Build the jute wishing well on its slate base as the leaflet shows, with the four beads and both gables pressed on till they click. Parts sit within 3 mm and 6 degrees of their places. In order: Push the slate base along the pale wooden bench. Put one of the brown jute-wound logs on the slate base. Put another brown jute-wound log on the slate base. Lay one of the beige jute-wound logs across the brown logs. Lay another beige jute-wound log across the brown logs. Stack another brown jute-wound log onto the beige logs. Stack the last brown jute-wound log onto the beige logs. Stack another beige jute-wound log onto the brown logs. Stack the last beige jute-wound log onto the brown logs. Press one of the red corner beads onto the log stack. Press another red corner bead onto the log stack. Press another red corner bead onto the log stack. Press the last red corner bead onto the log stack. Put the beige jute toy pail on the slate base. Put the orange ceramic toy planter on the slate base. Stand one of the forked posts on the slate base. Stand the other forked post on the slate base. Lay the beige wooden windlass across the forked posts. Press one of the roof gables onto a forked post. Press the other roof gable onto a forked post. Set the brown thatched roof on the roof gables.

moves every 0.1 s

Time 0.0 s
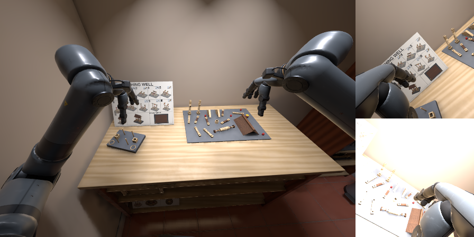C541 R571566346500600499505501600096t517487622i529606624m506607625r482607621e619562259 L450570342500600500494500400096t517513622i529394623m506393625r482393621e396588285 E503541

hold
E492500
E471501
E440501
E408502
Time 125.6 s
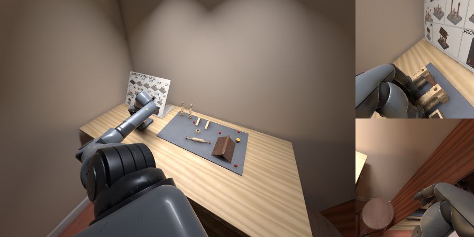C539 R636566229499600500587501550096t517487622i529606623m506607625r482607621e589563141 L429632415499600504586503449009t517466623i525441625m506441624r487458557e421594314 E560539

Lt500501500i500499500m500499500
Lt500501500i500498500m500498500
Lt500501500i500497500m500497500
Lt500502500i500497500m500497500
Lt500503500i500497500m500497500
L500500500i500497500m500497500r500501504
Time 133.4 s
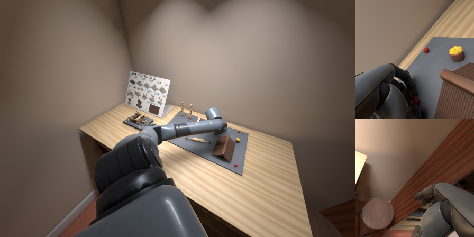C539 R636566229499600500587501550096t517487622i529606623m506607625r482607621e589563141 L570648391501600500422500437007t517472607i525441609m506456574r487460566e468598339 E560539

Lt500496500i500505500
L499494500t500496500i500505500
L498486501t500499499i500501499
L486481503500501500500t501497498i500502497m500500498r500500498
L470480505500502500500t501495497i500504496m500500497r500500497e470483505
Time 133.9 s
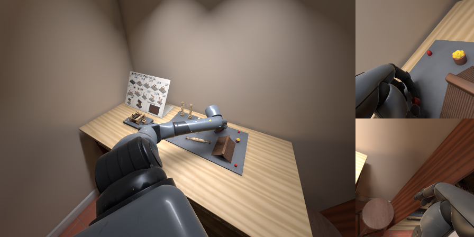C539 R636567229499600500587501550096t517487622i529606623m506607625r482607621e589563141 L567643391501600500422500437003t517470607i525444609m506456575r487460566e465596340 E560539

L453485508500502500500i500504498
L443491510500503500500t501494498i500505498m500500497r500500497
L438493510500504500500t501495499m500500497r500500497
L437493509500504500500m500500497
L438492508500503500500m500500497r500500497
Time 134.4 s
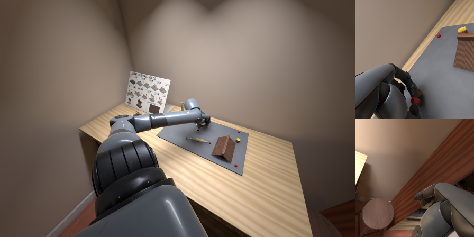C539 R636566229499600500587501550096t517487622i529606623m506607625r482607621e590563141 L538638396501600501419501442002t517468607i525444608m506456570r487460561e439583337 E560539

L438492508499503500500
L438492509499504501500t502495498m500500497r500499497
L437493510500504501500
L437493509500503500500m500500497r500499498
L436493509499503500500
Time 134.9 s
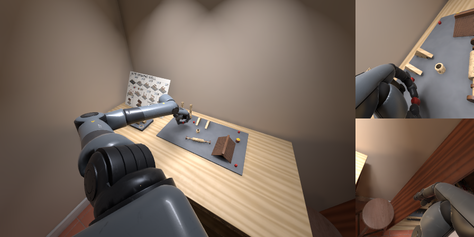C539 R636566229499600500587501550096t517487622i529606623m506607625r482607621e590563141 L504634401501600501415502447002t517468607i525444608m506456566r487459558e420573326 E560539

L435492509499503501500
L434493510499503501500m500499499r500499499
L434493510499503501500
L435493509500503500500
L435493509500503500500
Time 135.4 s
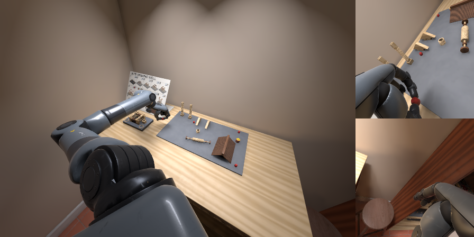C539 R636566229499600500587501550096t517487622i529606623m506607625r482607621e590563141 L470629406501600501412501453002t517468607i525444608m506455564r486458557e412574316 E560539

L435493508499503501500
L436493508499503501500
L437493509499503500500
L442495508499503500500e505495509
L449498507e506492512
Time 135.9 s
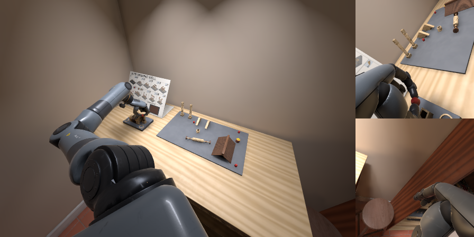C539 R636566229499600500587501550096t517487622i529606623m506607625r482607621e590563141 L439626411501600500409501458002t517468607i525444608m506455564r486458556e412574316 E560539

L467506505500501501500
L485514502500501501500
L496513500
hold
hold
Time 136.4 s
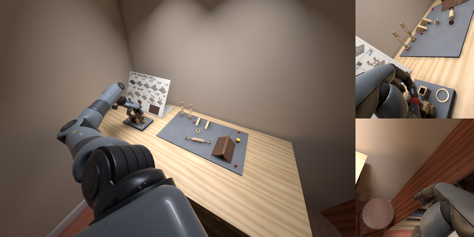C539 R636567229499600500587501550096t517487622i529606623m506607625r482607621e589563141 L427630413501600500409501460002t517468607i525444608m506455564r486458556e415575319 E560539

hold
L500500500500503501500
L501500500501506501500
L501500499501510501500
L500500498500513501500
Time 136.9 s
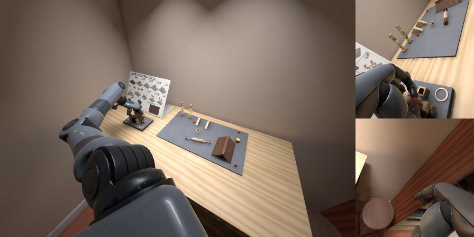C539 R636567229499600500587501550096t517487622i529606623m506607625r482607621e589563141 L427630413500600501405500468002t517468607i525444608m506455564r486458556e416574321 E560539

L501500499500514502500
L501500499501514502500
L501500499501511501500
R500500499 L500500499500507501500
R500500500 L499499499
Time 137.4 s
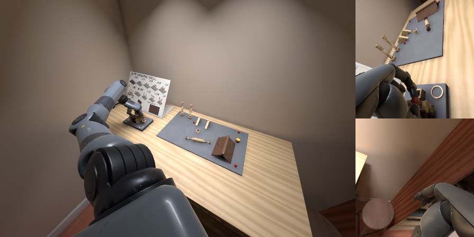C539 R636567229499600500587501550096t517487622i529606623m506607625r482607621e589563141 L427630412498600503401498489002t517468607i525444608m506455564r486458556e420573326 E560539

hold
hold
R500500499 L501500500
hold
L500501500500502500500
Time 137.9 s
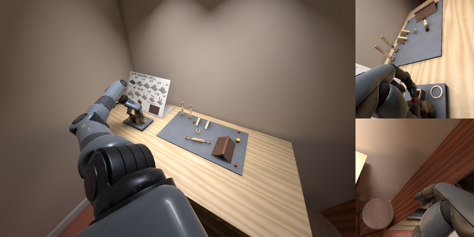C539 R636567229499600500587501550096t517487622i529606623m506607625r482607621e589563141 L427630412497600503401497490002t517468607i525444608m506455564r486458556e420573326 E560539

L501502501500506500500
L502502502500510500500
L502502501500508500500
L501503500
L499503499
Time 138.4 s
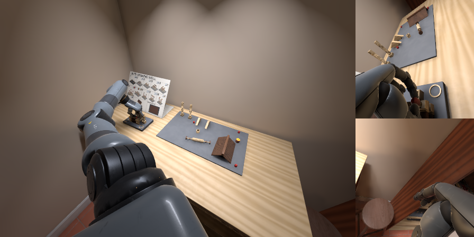C539 R636567229499600500587501550096t517487622i529606623m506607625r482607621e589563141 L428632413498600503400498500002t517468607i525444608m506455564r486458556e424573330 E560539

L499502499
L500503500
hold
L500502500
hold
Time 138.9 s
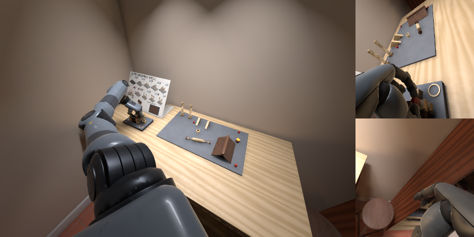C539 R636567229499600500587501550096t517487622i529606623m506607625r482607621e589563141 L428633412497600503400497500002t517468607i525444608m506455564r486458556e424573330 E560539

hold
hold
L500501500
L500502500
hold
hold
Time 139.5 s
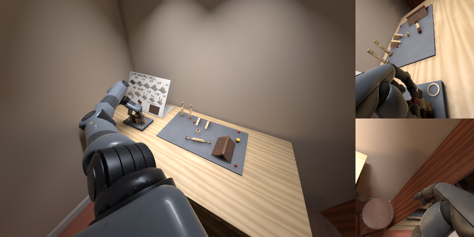C539 R636567229499600500587501550096t517487622i529606623m506607625r482607621e589563141 L428633413498600503400498500002t517468607i525444608m506455564r486458556e425574331 E560539

L501502500
L501504500
L500506500
L500506500
hold
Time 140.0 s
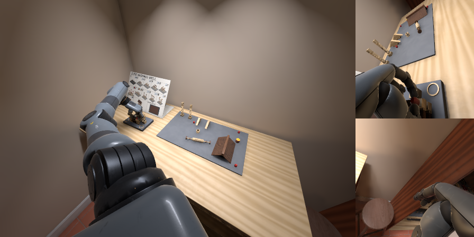C539 R636567229499600500587501550096t517487622i529606623m506607625r482607621e589563141 L428634413498600503400498500002t517469606i525445608m506455564r486458556e425574331 E560539

hold
L500502500
L500499500
L500498500
L501497500
hold
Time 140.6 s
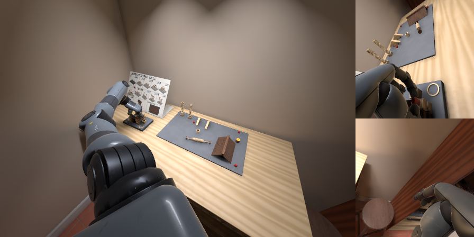C539 R636567229499600500587501550096t517487622i529606623m506607625r482607621e589563141 L428633412498600503400498500003t517469607i525444608m506455564r486458556e425574330 E560539

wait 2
Lt501497499i500502499
Lt499500500i500500501
Lt500501500i500499500
Lt500502500i500498500
Lt500502499i500497499
Lt500503499
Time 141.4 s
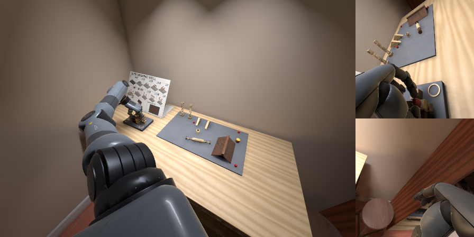C539 R636567229499600500587501550096t517487622i529606623m506607625r482607621e589563141 L428633412498600503400498500007t517472607i525442608m506455564r486458556e425574330 E560539

Lt501505500i501493500m500501504r500501504
L498500500t501503501m500501507r500501505
R500499501 Lt500500501m500502508r500501505
Lt500497500m500500506r500501506
R500500500 Lm500500504r500501505
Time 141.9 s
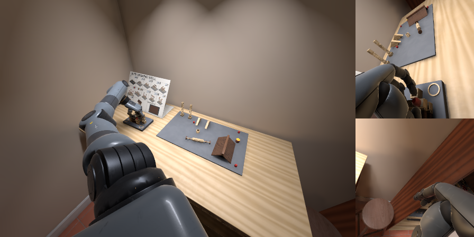C539 R636566229499600500587501550096t517487622i529606623m506607625r482607621e590563141 L428633413498600503400498500011t517474608i526436608m506457573r487459564e425573330 E560539

Lm500499503
Lr500500502
hold
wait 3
L501500499
hold
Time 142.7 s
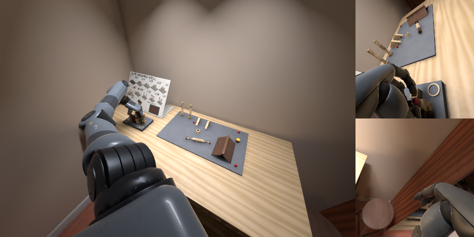C539 R636567229499600500587501550096t517487622i529606623m506607625r482607621e589563141 L428633412498600503400498500010t517472607i526436608m506456575r487460567e425574330 E560539

R500500499 L501500500
hold
hold
L500493500
L502485499
